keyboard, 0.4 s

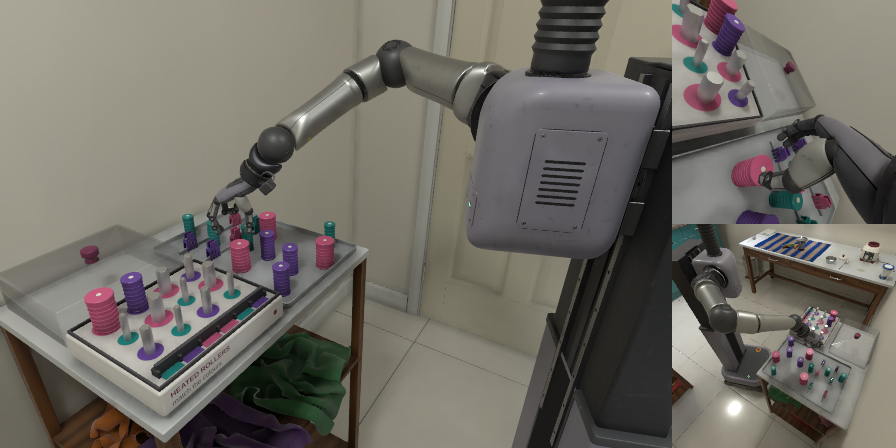R -210 413 800, 0 100 0, -100 0 6, 46, tips 12 10 105, 20 68 105, 6 68 105, -8 34 56. Base. Camera 521, 0 45 89, 100 -1 0

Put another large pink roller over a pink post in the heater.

> d2 f8 w4
